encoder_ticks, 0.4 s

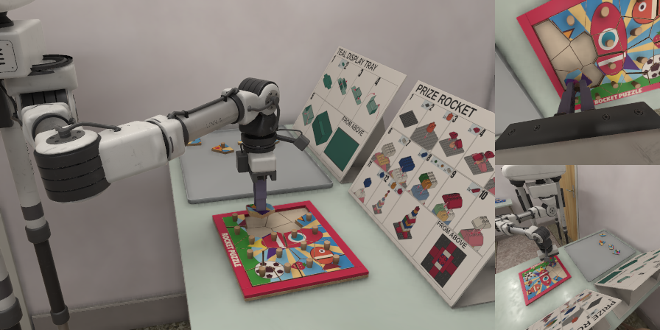R joints 79 92 -85 116 94 -94 39, 651 -160 63, 0 0 -100, -4 -100 0, 11. Torso joints 542. Base. Camera 472 -994 526, 17 90 -41, 98 -19 -2
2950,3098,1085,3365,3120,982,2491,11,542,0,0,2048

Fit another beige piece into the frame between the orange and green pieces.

2982,3088,1081,3354,3109,980,2470,0,542,0,0,2048
